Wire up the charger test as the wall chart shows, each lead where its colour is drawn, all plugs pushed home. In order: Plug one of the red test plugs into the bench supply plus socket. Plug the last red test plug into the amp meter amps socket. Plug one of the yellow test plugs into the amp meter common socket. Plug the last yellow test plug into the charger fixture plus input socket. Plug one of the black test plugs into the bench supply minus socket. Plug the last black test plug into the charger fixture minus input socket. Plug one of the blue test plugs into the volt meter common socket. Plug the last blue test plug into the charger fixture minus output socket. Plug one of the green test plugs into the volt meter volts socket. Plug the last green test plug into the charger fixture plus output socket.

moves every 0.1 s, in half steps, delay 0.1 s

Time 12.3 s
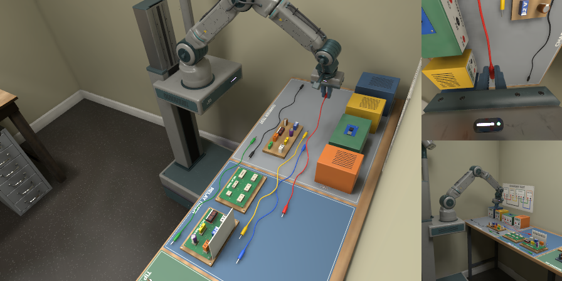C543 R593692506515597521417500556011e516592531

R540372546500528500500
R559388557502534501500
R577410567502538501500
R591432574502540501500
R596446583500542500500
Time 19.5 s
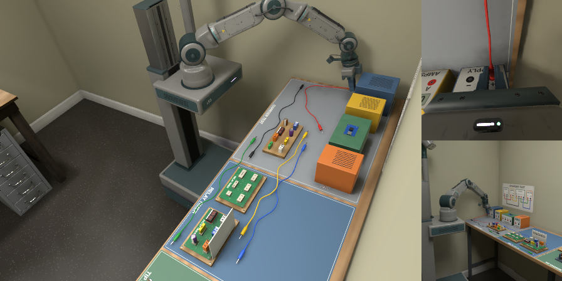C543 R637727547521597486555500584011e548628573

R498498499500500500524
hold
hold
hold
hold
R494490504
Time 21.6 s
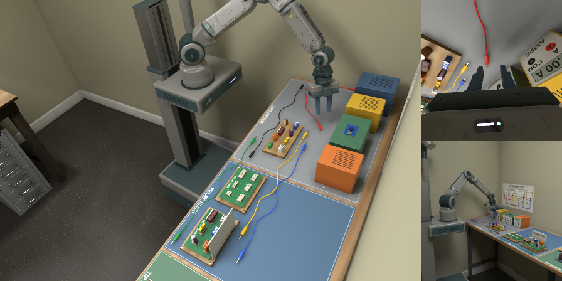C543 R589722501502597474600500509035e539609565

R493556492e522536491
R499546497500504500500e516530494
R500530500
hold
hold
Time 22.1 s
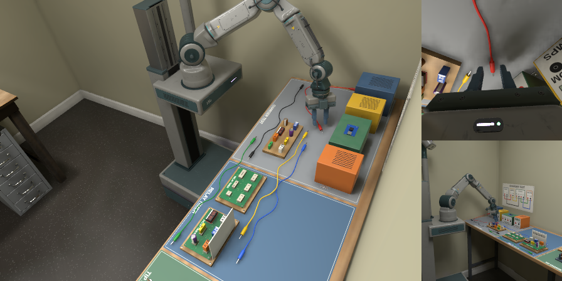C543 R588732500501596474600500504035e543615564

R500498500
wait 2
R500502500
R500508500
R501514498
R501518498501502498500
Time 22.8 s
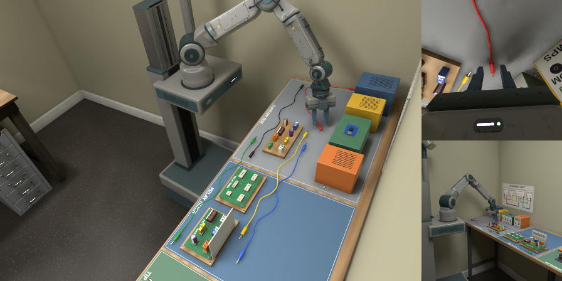C543 R588733500501596474600500504035e543616563

R501520498
R501516498
R501512498
hold
hold
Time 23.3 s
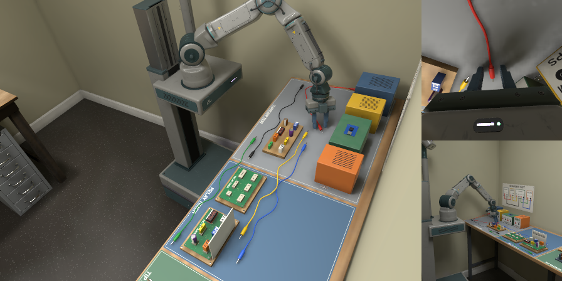C543 R588736500502597474600499503035e544618562

R500504500500500500466
hold
hold
hold
R501492498
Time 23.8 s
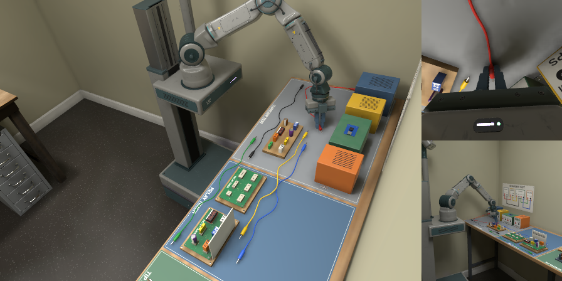C543 R588736500501597474600500503010e544618563

R502472496
R501442494500494500500
R501418494500482500500
R505406494500466500500
R506408496500456500500
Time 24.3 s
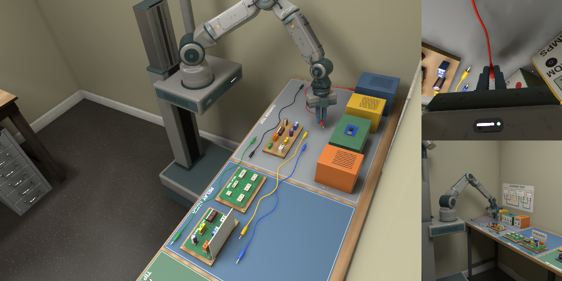C543 R588724499504596474599499512010e538608562

R511432505499452502500
R519470520499452502500
R531508537500450500500
R544530552500444500500
R554534563500440500500
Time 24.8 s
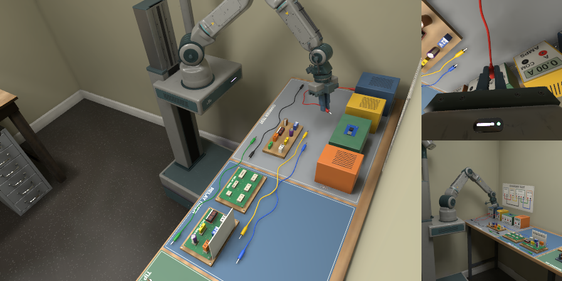C543 R594715504514597478586500552010e533601558

R565530573500438500500
R567528569500448500500
R557532553500464500500
R544536538501480498500
R529534523
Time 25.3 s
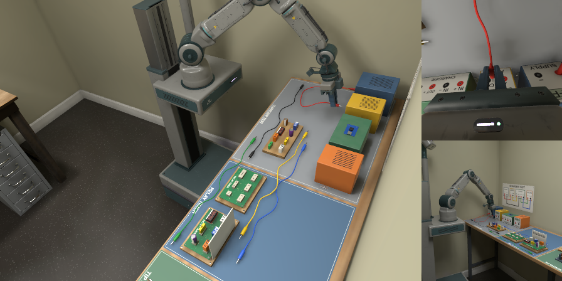C543 R609723519521597485556501583010e538608557

R517524510
hold
R502502501
hold
R500500500
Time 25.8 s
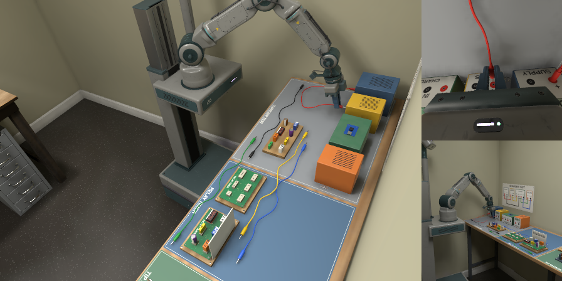C543 R612727521522596486555500584010e540610557

hold
R503496499
R504494497
R505496498
R504498495
R506500496
R507500494
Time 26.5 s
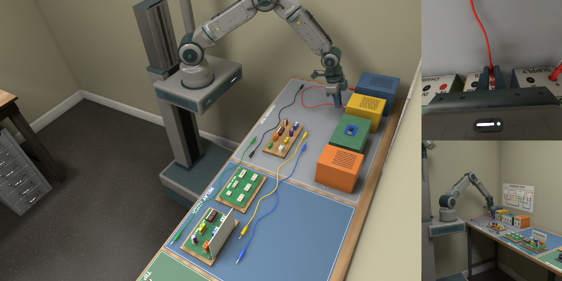C543 R613726520522597486555500584010e540611556

R509500495
R510498494
R510498494
R511500492
R511500492
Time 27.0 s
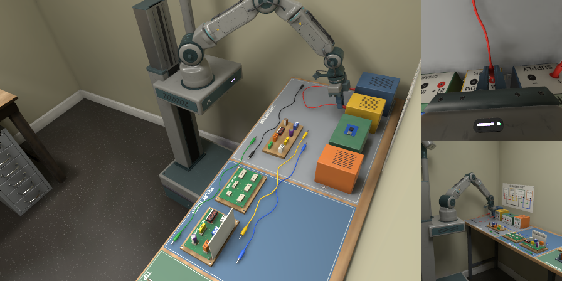C543 R615726519521597486555500584010e541613556

R513500491
R512500493500500500500
R512500493
R516500490
R517500488
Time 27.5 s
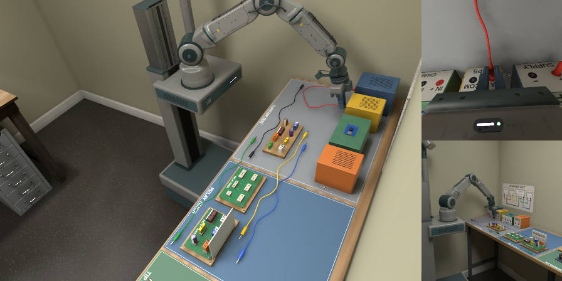C543 R616726518520597486555500583010e542615555

R518500486
R517500488
R518500486
R523500484
R503502499500500500500
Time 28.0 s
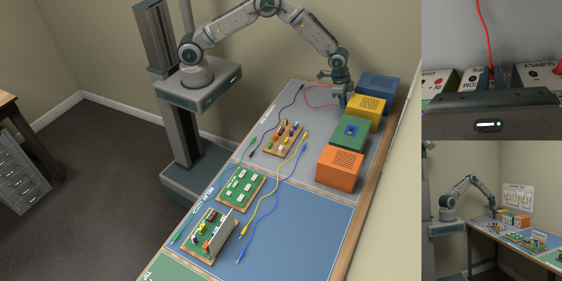C543 R617726518519597487555500584010e542616554

R504502497497500496500
hold
R502502496499500497500
hold
hold
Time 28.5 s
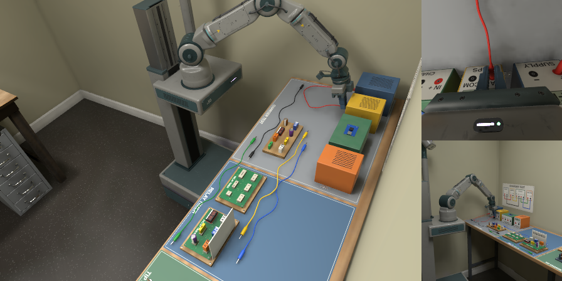C543 R617726517520597487555500584010e542615554

R499500497497500496500
R496500498
hold
R497498501
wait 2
R497498501500502500518
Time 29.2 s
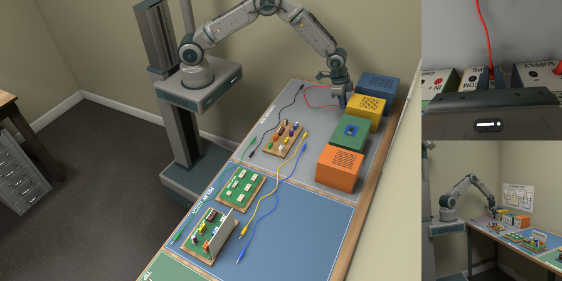C543 R617727517522597486554500584010e542614555

hold
hold
hold
R495492502
R488476507
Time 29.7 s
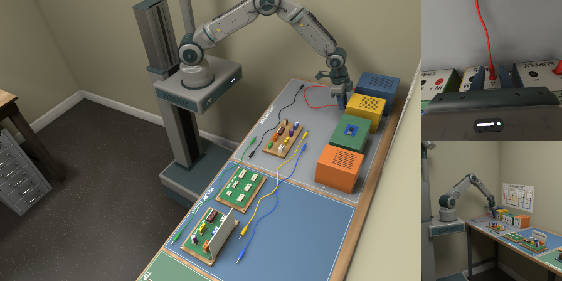C543 R617726518522597486555500583028e541614555

R480458510500494500500
R473452510500486500500
R461454497500474500500
R447460481500462500500
R437470464500452500500
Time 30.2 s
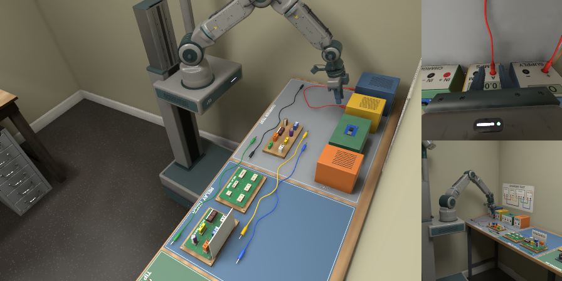C543 R610716519524596488544500590028e533601551

R435482456502446501500
R438492453501442503500
R440498454499442502500
R442500455500442500500
R444502454500442500500
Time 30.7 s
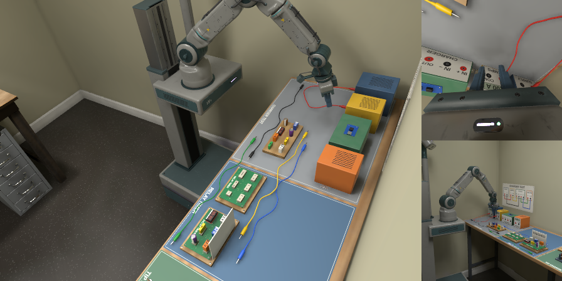C543 R594713508526597500498500600028e519595530

R445504452500442500500
R444508454500442500500
R442512455500442500500
R441518452500442500500
R443528453500444500500
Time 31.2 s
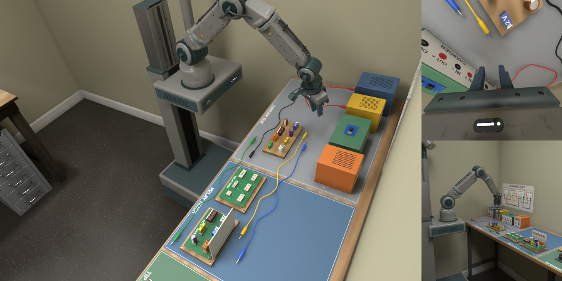C543 R580715497522597513449500586028e506598512

R448540456500448500500
R460550468500456500500
R477558483500466500500
R492556494499478502500
R500548500
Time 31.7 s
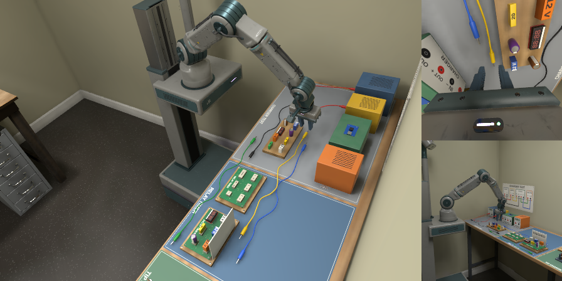C543 R570726489516597520421500561028e503608500

R501530503500498500500
R500514500
hold
hold
hold
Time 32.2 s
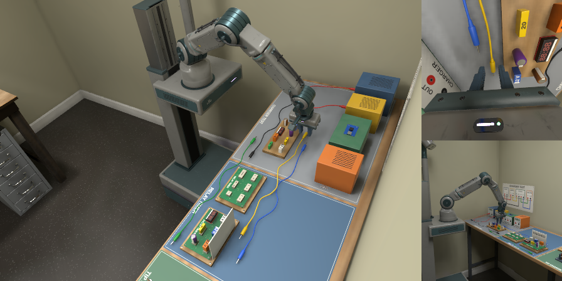C543 R570732489515597521419500559028e505611499

R498506499
R498514499
R501520498
R501520498500498500500
R501516498
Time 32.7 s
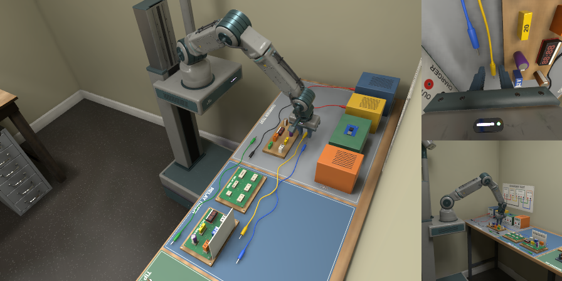C543 R570735489515597521419500559028e506613498

R500510500
R500504500
hold
hold
R500500500500500500472
hold
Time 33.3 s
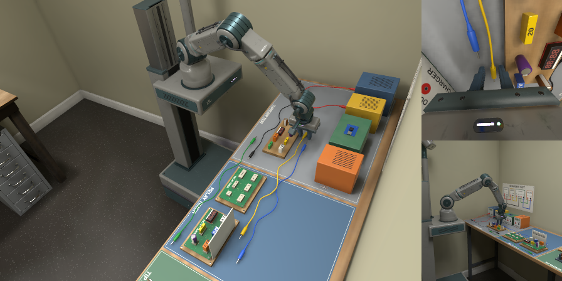C543 R570736488515597521419500558028e506614498

hold
hold
R502496501
R507482503
R514460509500502500500
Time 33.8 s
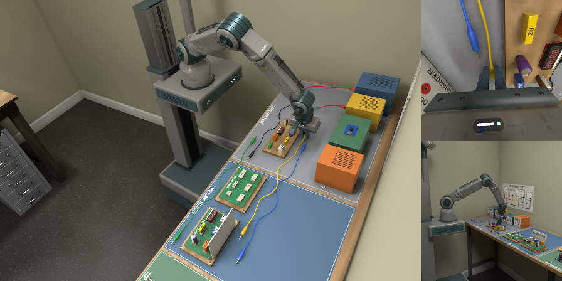C543 R570736489515597521419500558010e506614498

R524434516500510500500
R532412522502522501500
R541390526500534500500
R544376528500542500500
R548370529500548500500
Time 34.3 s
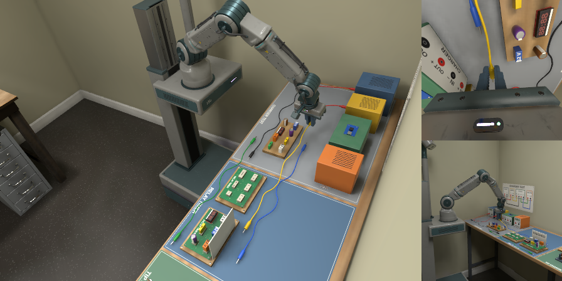C543 R578716493519597518430500572010e505599510

R550370530502554501500
R554374535502558501500
R559380539500558500500
R560404542500552500500
R559434543500546500500
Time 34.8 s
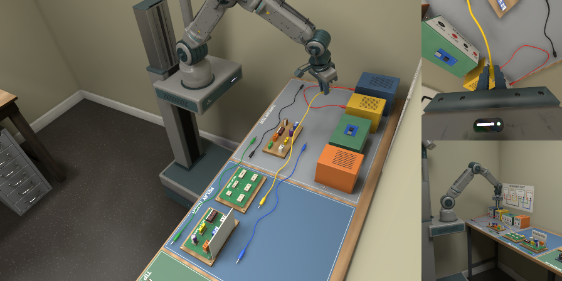C543 R593682502525597507475500597010e506586529

R559480548502544501500
R561518558500544500500
R561544577500548500500
R557550591500550500500
R538550582500544500500
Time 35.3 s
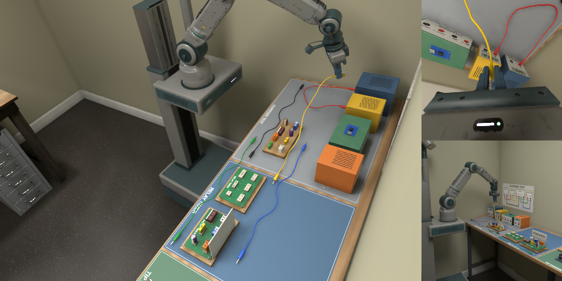C543 R607684517525597498511499599010e518589543

R520554556500536500500
R501572516500536500500
R492596483500538500500
R485616457500538500500
R480620444500534500500
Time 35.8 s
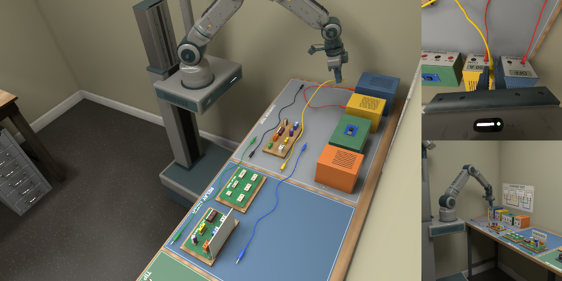C543 R610703524523597489543500590010e528596550

R478606443501522498500
R483586452
R488560465
R491540478
R495520491
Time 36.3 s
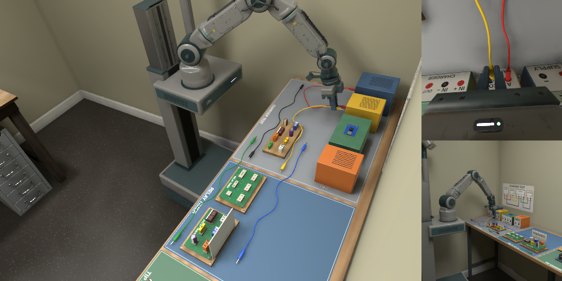C543 R606725512522597487555499584010e534607543

hold
hold
hold
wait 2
R504498500
R508498497
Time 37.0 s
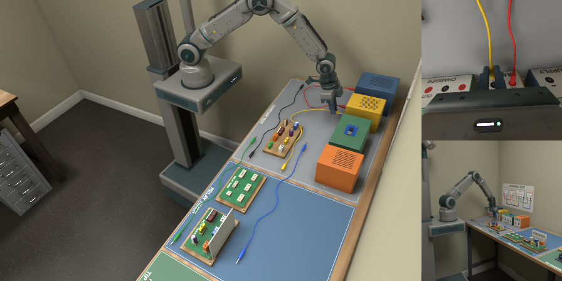C543 R605727511522597487555499584010e535607543

R509498495
R508498493
R510498494
R510500494
R510500494
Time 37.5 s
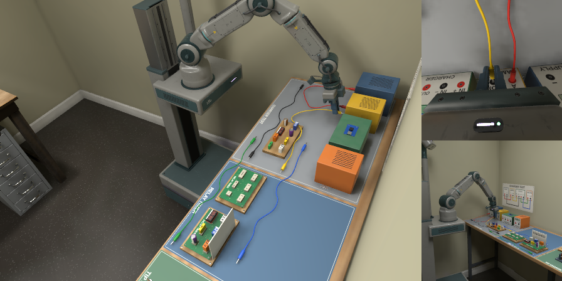C543 R607726510522597487554499584010e535609542

R511500492
R512500493
R513500491498500499500
R513500491
R513500491
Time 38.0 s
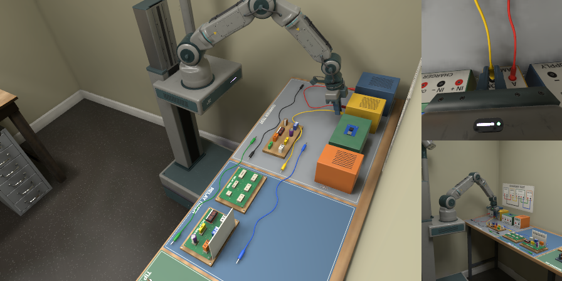C543 R609726509521597487554499584010e536610542

R516500490
R517500488
R519500487
R522500486
R519500487
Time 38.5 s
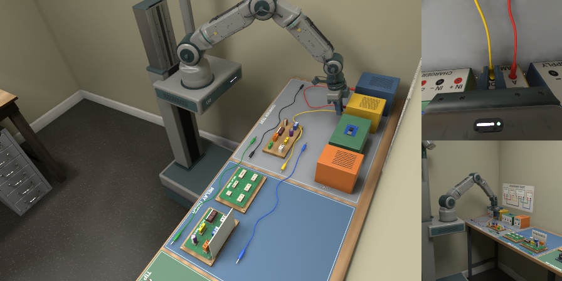C543 R611726508520597487554499584010e537612541

R522500486
R503504499500500500500
R504502497499500497500
hold
hold
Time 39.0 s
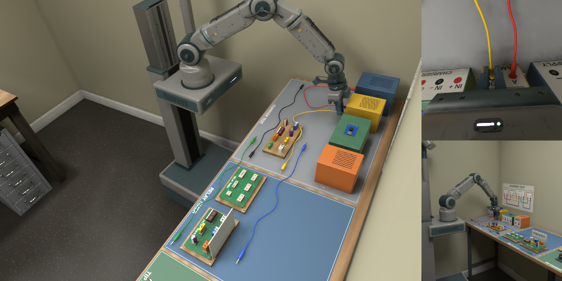C543 R611726508520597488554499584010e537612541

hold
hold
R501498498497502496500
R497498501
R497498501
hold
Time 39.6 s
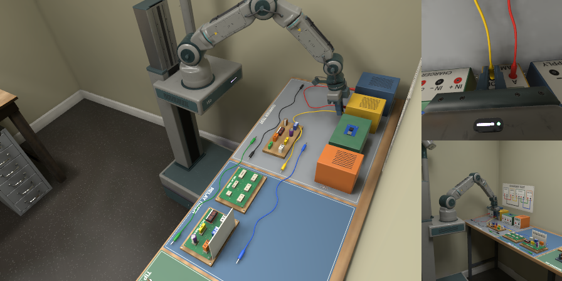C543 R611727508521597487555499584010e537611541

hold
R500498500
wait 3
R498498499500500500524
hold
hold
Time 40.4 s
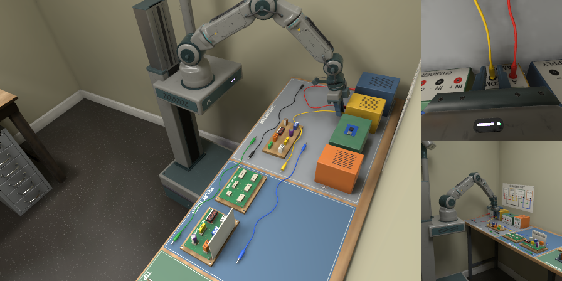C543 R611726508521597487555499584034e537611541

hold
R496494503
R489478508
R479460512500502500500
R470452508500508500500
R456452490500518500500
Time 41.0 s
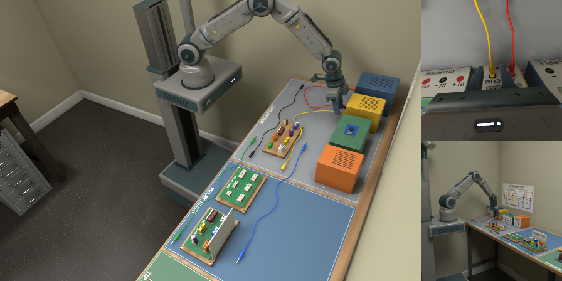C543 R608721510521597486556499583034e533605544

R434460462500530500500
R415470436500544500500
R403482414500556500500
R402490407500562500500
R406496409500564500500
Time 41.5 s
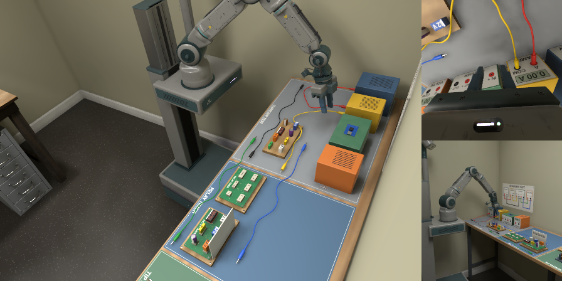C543 R589713497516597480581499559034e525595544

R409500411499564502500
R413504412499564502500
R415504413499564502500
R413506412500564500500
R411508412500564500500
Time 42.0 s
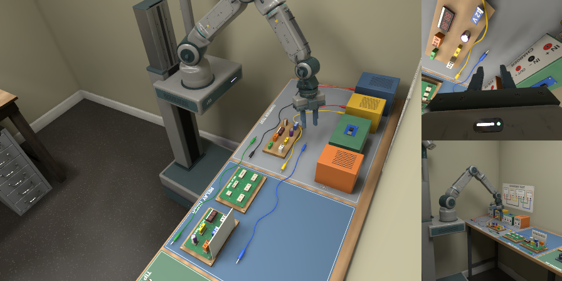C543 R566713474502597474600500507034e525597540

R408516405500564500500
R409526408499560502500
R419538419499552502500
R438548440500540500500
R465556466500528500500
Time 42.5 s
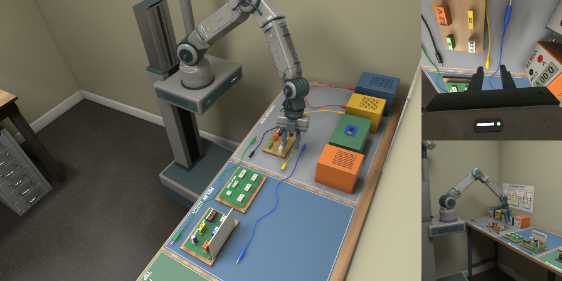C543 R544720453489597476590500457034e527606528

R484556486500518500500
R498550499
R500536500
R500518500
R500506500
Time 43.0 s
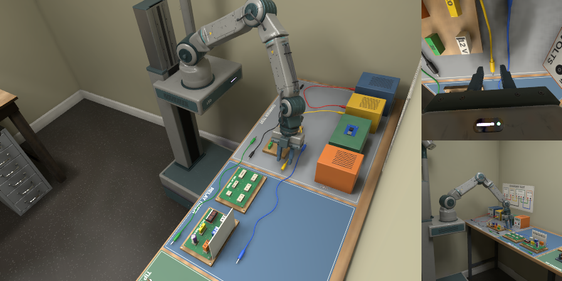C543 R541731450486597478585500447034e530613524

hold
hold
R500506500
R501512498500502500500
R500518496
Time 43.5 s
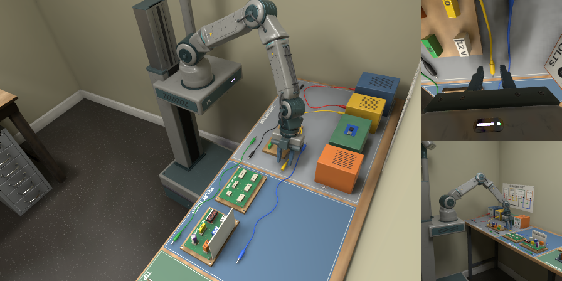C543 R541733450486597478585500447034e530614523

R500520496500504500500
R499518497
R501510498
R501504498
hold
